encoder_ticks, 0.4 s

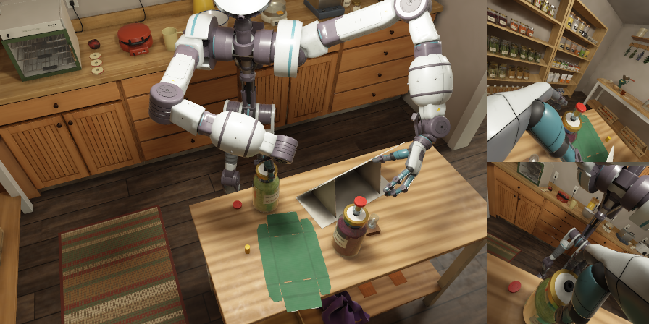R joints 106 3 -103 90 -52 96 60, 467 164 232, 0 0 -100, -91 -41 -1, 80, tips 21 8 153, 34 109 155, 8 109 154. L joints 6 124 -43 101 43 44 119, 517 590 332, 18 -80 -58, -97 -24 2, 119, tips 21 14 152, 30 -130 154, 6 -130 154. Torso joints 553. Base. Camera 1492 272 1417, -66 -13 -74, -17 98 -2
3259,2077,874,3067,1459,3135,2726,80,21,8,153,34,109,155,8,109,154,2114,3456,1556,3197,2536,2552,3406,119,21,14,152,30,-130,154,6,-130,154,553,0,0,2048

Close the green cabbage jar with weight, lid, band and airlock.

3256,2119,864,3081,1501,3029,2870,65,25,41,149,33,93,154,9,94,152,2113,3456,1557,3196,2536,2552,3406,119,21,13,152,30,-130,154,6,-130,154,553,0,0,2048
